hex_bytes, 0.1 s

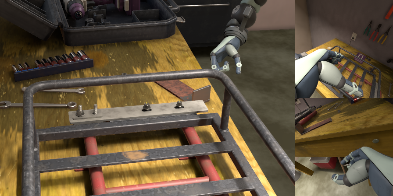R 231 594 1159, 22 45 -86, -95 30 -8, 20, tips 13 16 104, 13 60 105, 6 37 63, -8 33 55. L 241 118 586, -71 53 46, 44 -17 88, 81, tips 13 10 103, 18 -89 104, 3 -89 105, -11 -90 102. Camera 1470, 1 50 86, 100 -2 0

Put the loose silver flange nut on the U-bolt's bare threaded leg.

8BB7CD792800800800D777F47638267F38908277F480081080080080F800800800800800800000800800800800800800800800800800800800
